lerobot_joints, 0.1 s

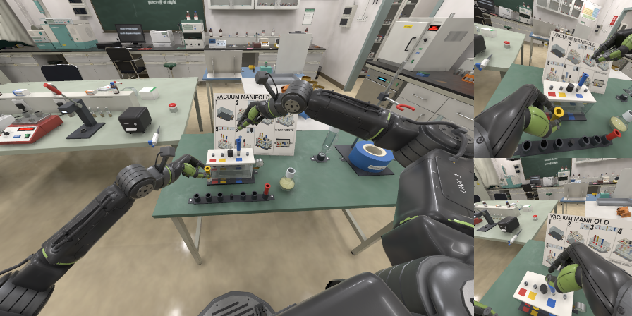R joints 93 61 -83 104 75 -50 79, 574 -202 252, 17 62 -77, 96 -27 0, 0, tips 15 38 124, 16 56 126, 6 44 75, -10 41 66, -21 39 60. L joints 50 29 -54 110 47 -55 77, 494 -49 142, -8 -76 -64, -100 10 0, 3, tips 15 -32 125, 16 -58 126, 6 -44 65, -10 -41 58, -21 -41 53. Torso joints 374. Base. Head -19 42. Camera 101 -28 549, 70 -24 -67, -32 -95 0
{"right_j1.pos": 93.4, "right_j2.pos": 61.1, "right_j3.pos": -82.9, "right_j4.pos": 103.9, "right_j5.pos": 75.0, "right_j6.pos": -50.3, "right_j7.pos": 78.6, "right_grip.pos": 0, "right_thumb_x.pos": 15.0, "right_thumb_y.pos": 37.6, "right_thumb_z.pos": 124.3, "right_index_x.pos": 16.2, "right_index_y.pos": 56.3, "right_index_z.pos": 125.8, "right_middle_x.pos": 6.2, "right_middle_y.pos": 43.6, "right_middle_z.pos": 74.7, "right_ring_x.pos": -9.7, "right_ring_y.pos": 40.5, "right_ring_z.pos": 65.8, "right_little_x.pos": -20.7, "right_little_y.pos": 39.0, "right_little_z.pos": 59.7, "left_j1.pos": 49.8, "left_j2.pos": 28.7, "left_j3.pos": -53.8, "left_j4.pos": 109.5, "left_j5.pos": 46.9, "left_j6.pos": -54.6, "left_j7.pos": 77.1, "left_grip.pos": 4, "left_thumb_x.pos": 14.7, "left_thumb_y.pos": -32.2, "left_thumb_z.pos": 124.6, "left_index_x.pos": 15.7, "left_index_y.pos": -57.7, "left_index_z.pos": 126.1, "left_middle_x.pos": 6.4, "left_middle_y.pos": -43.8, "left_middle_z.pos": 65.2, "left_ring_x.pos": -9.7, "left_ring_y.pos": -41.1, "left_ring_z.pos": 57.9, "left_little_x.pos": -21.2, "left_little_y.pos": -40.7, "left_little_z.pos": 52.6, "t1.pos": 373.7, "forward.pos": 0.0, "left.pos": 0.0, "turn_left.pos": 0.0, "pan.pos": -18.9, "tilt.pos": 42.0}

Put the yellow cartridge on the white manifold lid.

{"right_j1.pos": 93.6, "right_j2.pos": 61.2, "right_j3.pos": -82.8, "right_j4.pos": 103.9, "right_j5.pos": 75.1, "right_j6.pos": -50.4, "right_j7.pos": 78.5, "right_grip.pos": 0, "right_thumb_x.pos": 14.9, "right_thumb_y.pos": 37.6, "right_thumb_z.pos": 123.9, "right_index_x.pos": 16.2, "right_index_y.pos": 56.0, "right_index_z.pos": 126.0, "right_middle_x.pos": 6.2, "right_middle_y.pos": 43.5, "right_middle_z.pos": 74.0, "right_ring_x.pos": -9.8, "right_ring_y.pos": 39.8, "right_ring_z.pos": 66.2, "right_little_x.pos": -20.3, "right_little_y.pos": 39.0, "right_little_z.pos": 59.9, "left_j1.pos": 56.7, "left_j2.pos": 22.7, "left_j3.pos": -54.0, "left_j4.pos": 101.3, "left_j5.pos": 49.9, "left_j6.pos": -56.5, "left_j7.pos": 75.5, "left_grip.pos": 0, "left_thumb_x.pos": 15.7, "left_thumb_y.pos": -40.4, "left_thumb_z.pos": 122.6, "left_index_x.pos": 17.0, "left_index_y.pos": -49.6, "left_index_z.pos": 123.7, "left_middle_x.pos": 6.4, "left_middle_y.pos": -44.2, "left_middle_z.pos": 64.8, "left_ring_x.pos": -10.7, "left_ring_y.pos": -42.1, "left_ring_z.pos": 57.1, "left_little_x.pos": -21.2, "left_little_y.pos": -41.7, "left_little_z.pos": 51.7, "t1.pos": 372.2, "forward.pos": -0.1, "left.pos": -0.1, "turn_left.pos": 0.0, "pan.pos": -18.8, "tilt.pos": 42.0}
